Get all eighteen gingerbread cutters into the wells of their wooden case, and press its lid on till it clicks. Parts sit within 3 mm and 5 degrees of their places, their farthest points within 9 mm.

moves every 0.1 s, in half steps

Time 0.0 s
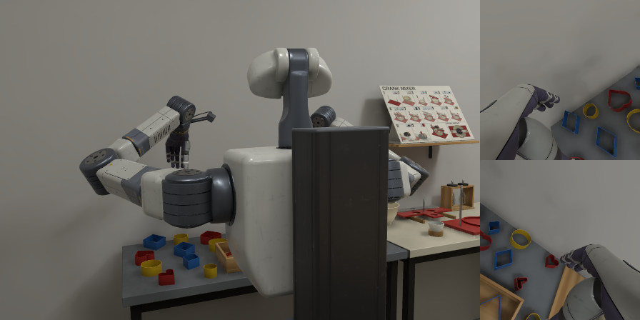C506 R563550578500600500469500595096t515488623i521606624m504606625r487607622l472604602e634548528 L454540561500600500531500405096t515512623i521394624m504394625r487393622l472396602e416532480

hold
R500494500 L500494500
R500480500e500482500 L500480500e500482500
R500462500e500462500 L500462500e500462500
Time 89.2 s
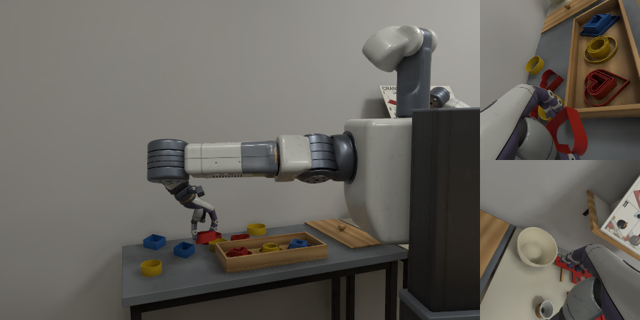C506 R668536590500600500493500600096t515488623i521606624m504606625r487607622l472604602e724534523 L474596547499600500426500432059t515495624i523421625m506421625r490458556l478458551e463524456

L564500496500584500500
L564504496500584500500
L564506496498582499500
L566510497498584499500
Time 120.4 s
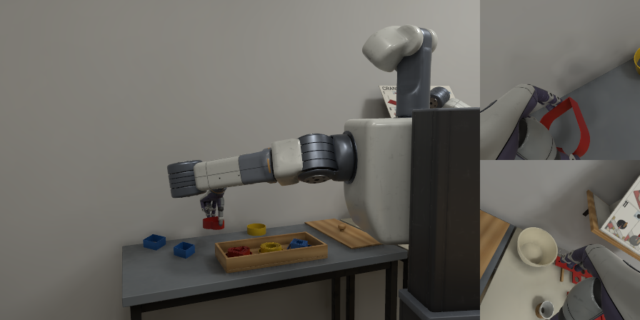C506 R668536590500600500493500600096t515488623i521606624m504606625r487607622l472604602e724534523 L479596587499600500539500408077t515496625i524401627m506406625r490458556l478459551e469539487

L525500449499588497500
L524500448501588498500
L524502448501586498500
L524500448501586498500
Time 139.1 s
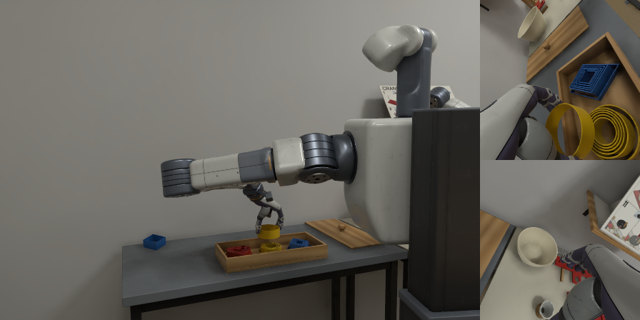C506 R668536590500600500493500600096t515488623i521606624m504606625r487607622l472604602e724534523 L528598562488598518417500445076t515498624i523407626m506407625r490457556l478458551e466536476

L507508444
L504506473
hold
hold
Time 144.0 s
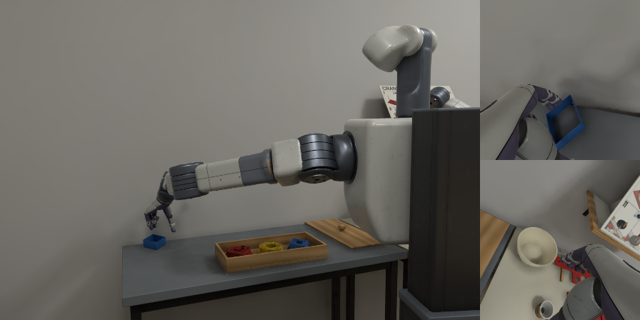C506 R668536590500600500493500600096t515488623i521606624m504606625r487607622l472604602e724534523 L424602588510598517589499455089t515505624i524401625m506401625r490460566l479461560e470541489

L427518528503454499500
L463512515502474501500
L487506505
L496500502
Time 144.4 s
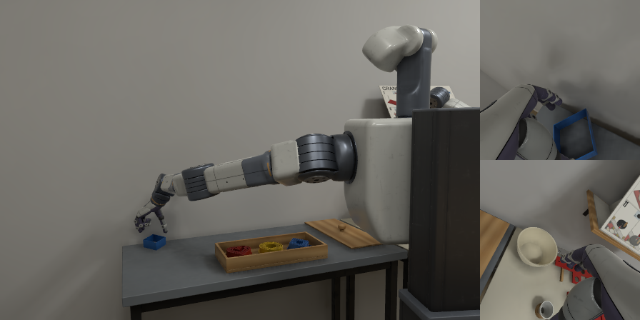C506 R668536590500600500493500600096t515488623i521606624m504606625r487607622l472604602e724534523 L417604591507598520595499470089t515505624i524401625m506401625r490460566l479461560e476544501

hold
hold
hold
hold
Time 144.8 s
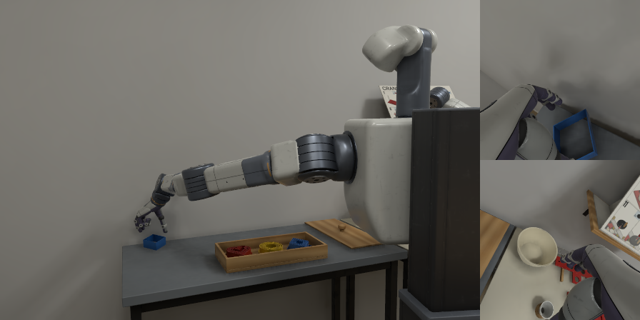C506 R668536590500600500493500600096t515488623i521606624m504606625r487607622l472604602e724534523 L417604591507598520595500470089t515505624i524401625m506401625r490460566l479461560e476544501

L502514501t500494500i500505500m500505500
L503528499
L502540501t500495500i500505500m500505500
L500540500t500495500i500505500m500505500
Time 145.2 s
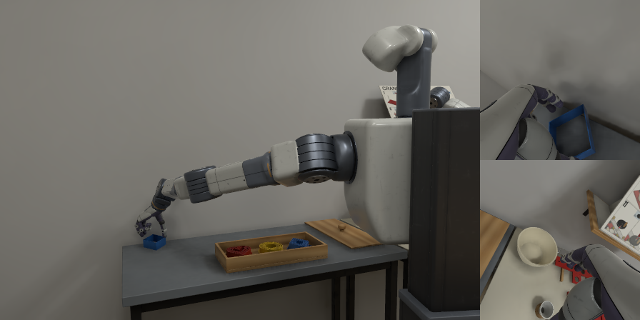C506 R668536590500600500493500600096t515488623i521606624m504606625r487607622l472604602e724534523 L417610591507598519595500470078t515499624i524407625m506406625r490460566l479461560e478546503

L502532501t500494500i500505500m500505500
L500522500i500505500m500505500
L500510500t500495500i500505500m500505500
L500506500t500495500i500505500m500505500
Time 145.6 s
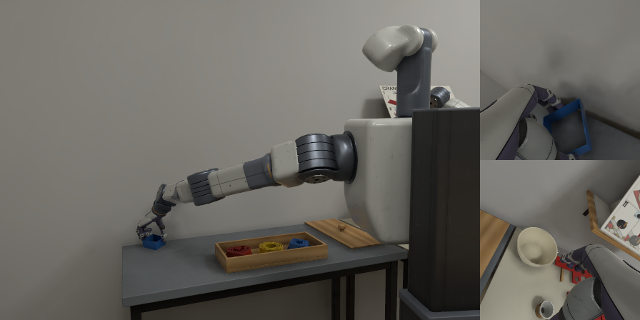C506 R668536590500600500493500600096t515488623i521606624m504606625r487607622l472604602e724534523 L417614591507598520595500470067t515494624i524412625m506412625r490460566l479461560e480548505

Lt500499500i500501500m500501500
Lt500494500i500502500m500502499r500500499l500500499
Lt500490500i500503500m500503499r500500497l501500497
hold
Lt500490500i500505500m500505500r500500497l501499497
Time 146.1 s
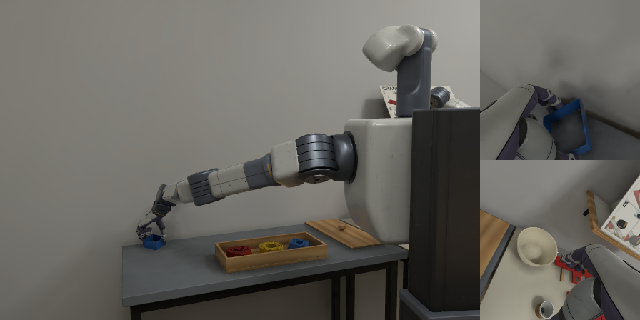C506 R668536590500600500493500600096t515488623i521606624m504606625r487607622l472604602e724534523 L417614591507598520595500470066t515493624i524412625m506412625r490460563l479461557e480548505

L500494500r500500497l501500498
L500482500l500500498e490486493
L500460500r500500497l500500498e483474483
L503438499500502500500
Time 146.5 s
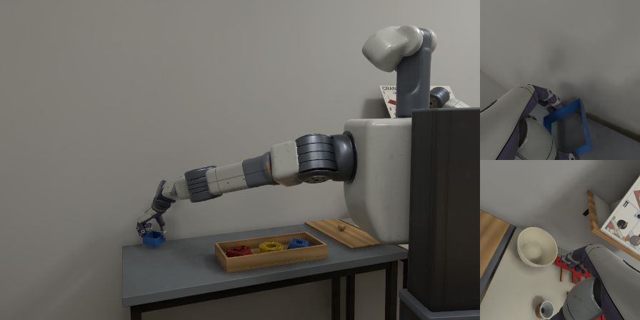C506 R668536590500600500493500600096t515488623i521606624m504606625r487607622l472604602e724534523 L417609591506598519595500470065t515493624i524413625m506413625r490460560l479460554e478546503

L518430495500512500500i499505500r500499497l500499498
L545432492500530500500
L576446485500552500500
L605468478501570498500r499499499l500499498
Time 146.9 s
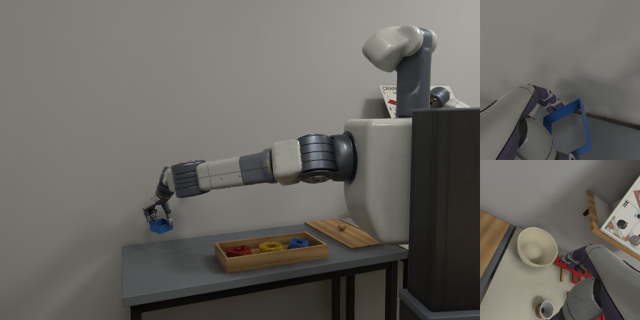C506 R668536590500600500493500600096t515488623i521606624m504606625r487607622l472604602e724534523 L428597589510598517585500447065t515493624i523413625m506413625r491459557l479459552e471540491

L622486475501582498500
L629496475500588500500
L628500477500588500500t501490500r500499499
L631502476499588497500
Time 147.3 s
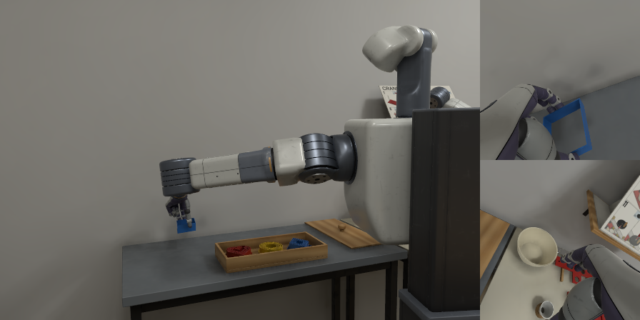C506 R668536590500600500493500600096t515488623i521606624m504606625r487607622l472604602e724534523 L453596583518598508541500409065t515493624i523413625m506413625r490458556l478459551e466536477

L631500476499588497500
L631500476501588498500e498496499
L630502478501588498500
L631500479501586498500
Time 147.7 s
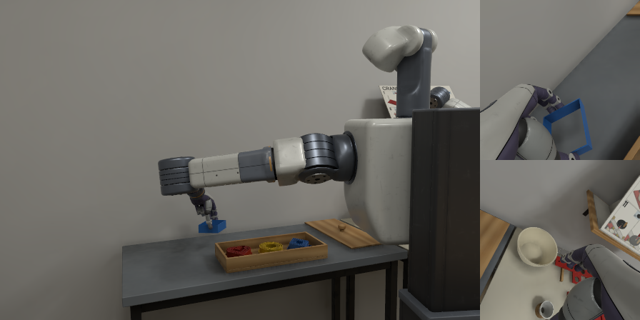C506 R668536590500600500493500600096t515488623i521606624m504606625r487607622l472604602e724534523 L479596578520598496483500401065t515493624i523413625m506413625r490458556l478459551e465535475

L634500478499588497500
L632500477498588499500
L635502477498588499500
L635500477501588498500
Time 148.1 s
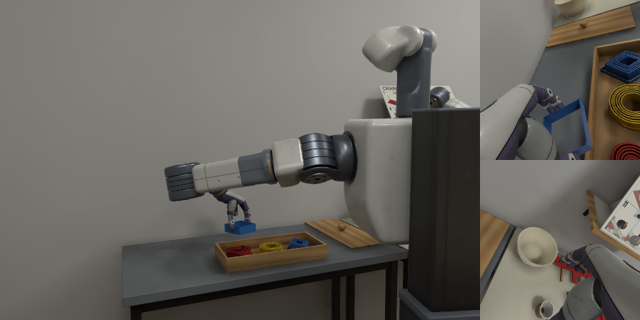C506 R668536590500600500493500600096t515488623i521606624m504606625r487607622l472604602e724534524 L505596572514598485430499429065t515493624i523413625m506413625r490458556l478459551e468540483

L635502477501588498500e530526572
L634502476498586499500
L636506475498586499500
L635510474498586499500
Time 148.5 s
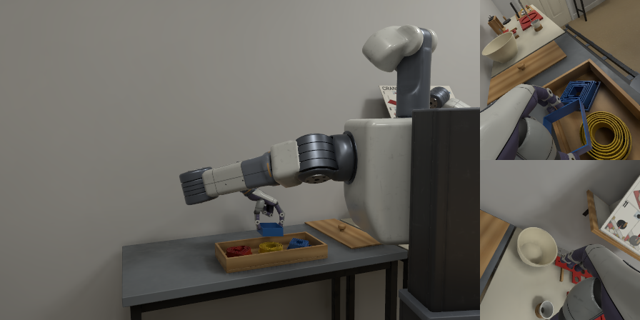C506 R668536590500600500493500600096t515488623i521606624m504606625r487607622l472604602e724534523 L532597567504598480402500481065t515493624i523413625m506413625r490458556l478459551e475546498

L626510475500582500500
L619510475500578500500e571520588
L591510480500560500500
L560508488500538500500
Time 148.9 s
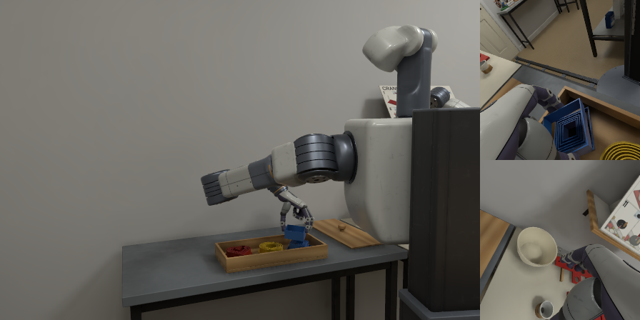C506 R668536590500600500493500600096t515488623i521606624m504606625r487607622l472604602e724534523 L553599563493598481404499529065t515493624i523413625m506413625r490458556l478459551e488550515

L526504494500518500500
L508502498
L500500500498500499500
L500500500
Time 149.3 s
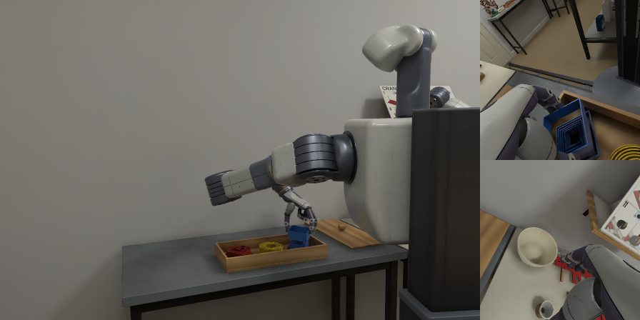C506 R668536590500600500493500600096t515488623i521606624m504606625r487607622l472604602e724534523 L555599562493598481406500534065t515493624i523413625m506413625r490458556l478459551e491551517

hold
L500502500
L500510500
L499520502
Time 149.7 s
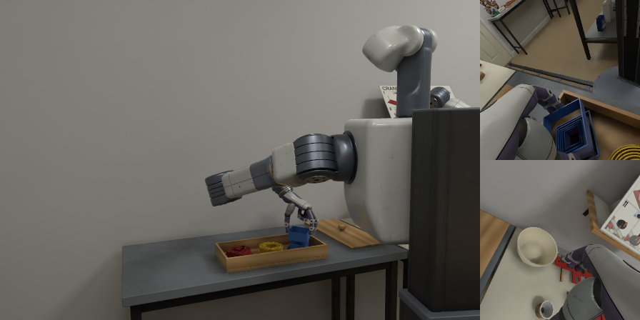C506 R668536590500600500493500600096t515488623i521606624m504606625r487607622l472604602e724534523 L555600562493598480406500534065t515493624i523413625m506413625r490458556l478459551e491552517

L500530500
L500534500
L500536500
L502534501
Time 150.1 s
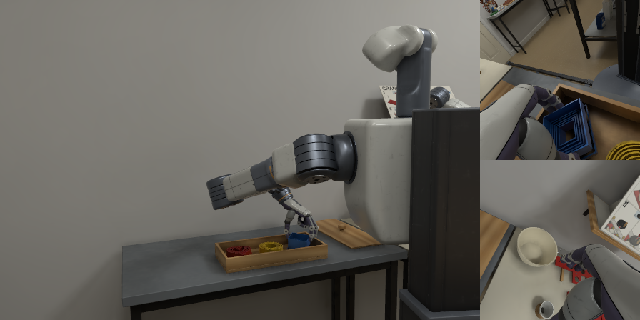C506 R668536590500600500493500600096t515488623i521606624m504606625r487607622l472604602e724534523 L555607563493598480406500533065t515493624i523413625m506413625r490458556l478459551e492554517

L502528501
L500520500
L499512502
L500508500
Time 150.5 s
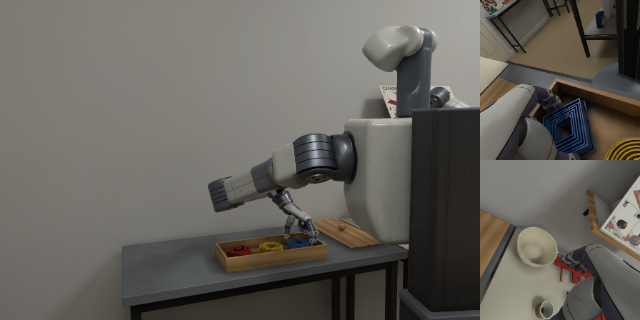C506 R668536590500600500493500600096t515488623i521606624m504606625r487607622l472604602e724534523 L555611563493598480406500534065t515493624i523413625m506413625r490458556l478459551e493556517

hold
Lt499490500i500505500r500499499
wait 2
Lt500495500i500502500m500502500
L499502502t501500500i499500500m500501500r500501500
Lt500502500i500498500m500498500
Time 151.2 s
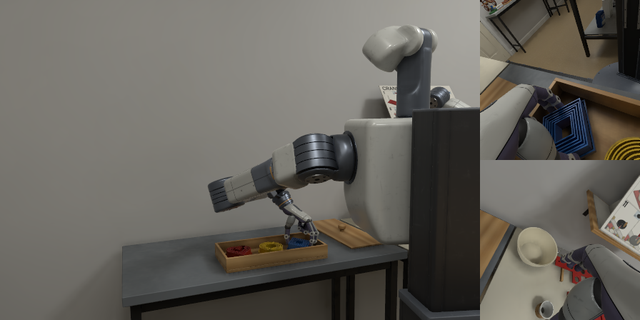C506 R668536590500600500493500600096t515488623i521606624m504606625r487607622l472604602e724534523 L555611563493598480406500533067t516494624i523412625m506412625r490458556l478459551e493556517

L500500500t500504500i500496500m500496500
Lt500506500i500494500m500494500r500501502l500501501
L500496500503500499500i500496500m500496500r500501503l500501503
L500486500t500502500r500501507l501503504
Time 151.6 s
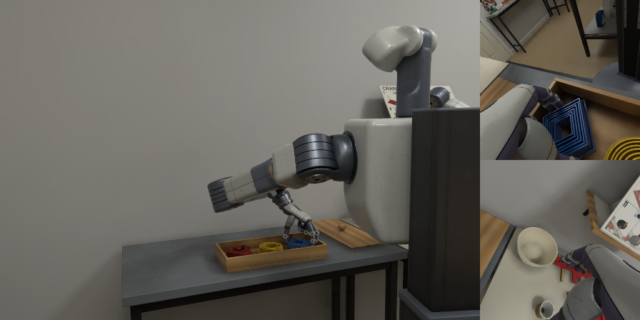C506 R668536590500600500493500600096t515488623i521606624m504606625r487607622l472604602e724534523 L555611563493598481406500534078t515500624i523407625m506408625r490459558l478460553e493556516

L500474500504500498500r500500507l501501507
L502458501504500498500r500500502l500500502
L507450505506496499500r500500502l500500502e486472500
L522452520507482497500r500500502l500500502e494478505
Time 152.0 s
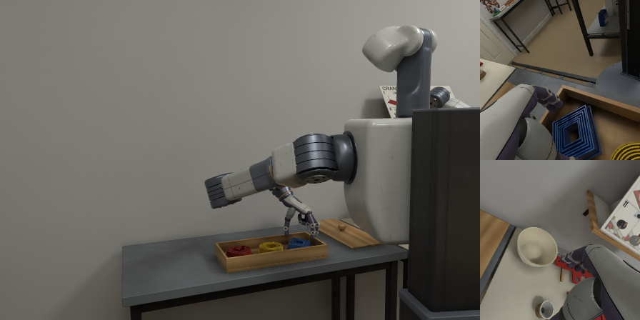C506 R668536590500600500493500600096t515488623i521606624m504606625r487607622l472604602e724534523 L556602564494599485405500532078t515500624i523407625m506407625r490459563l479461557e491553516

L542464541507466497500l500500502
L567480565508446498500r500500502l500500502
L583494584510434500500
L590500591510428500500
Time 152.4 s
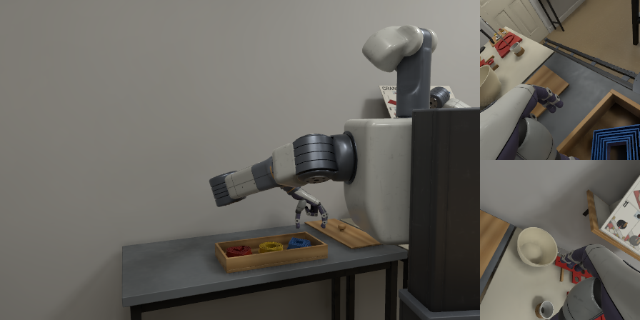C506 R668536590500600500493500600096t515488623i521606624m504606625r487607622l472604602e724534523 L570599577500599489400499494078t515500624i523407625m506407625r490459566l478461559e494553520

L593500594509426501500
L594502592511426502500
L596508593509426504500e566492548
L596514593509424504500
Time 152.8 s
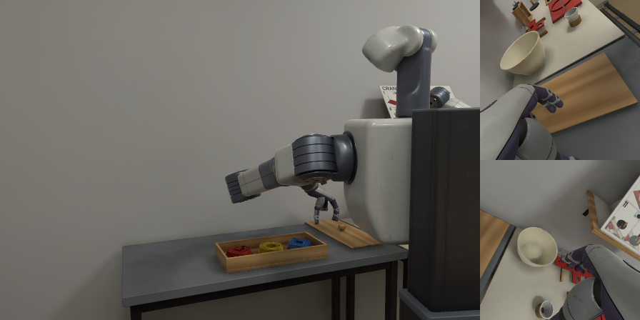C506 R668536590500600500493500600096t515488623i521606624m504606625r487607622l472604602e724534524 L588600596502600495416499446078t515500624i523407625m506407625r490459566l478461559e506553529

L594520592507426505500
L591522587507430505500
L579522576505438503500
L555518555505454503500
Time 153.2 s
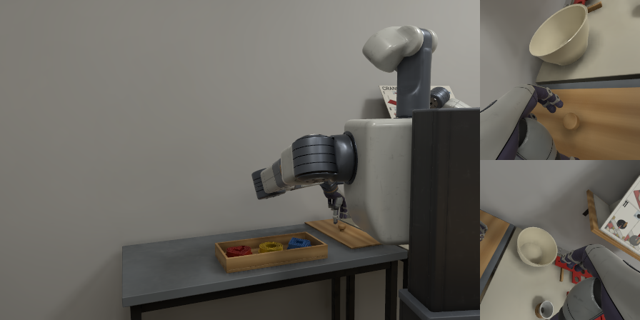C506 R668536590500600500493500600096t515488623i521606624m504606625r487607622l472604602e724534524 L605604613501600498448499414078t515500624i523407625m506407625r490459566l478461559e527552538

L532514532503474502500
L511508512503488502500
hold
hold
